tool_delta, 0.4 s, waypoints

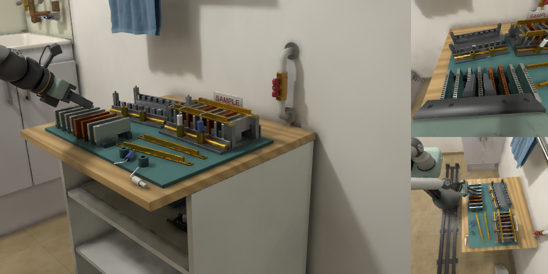R -332 309 1156, 59 58 56, 69 0 -72, 17. Base. Camera 400, -1 34 94, 100 2 0

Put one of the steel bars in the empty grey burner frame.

R478500515500500500500 B500500500
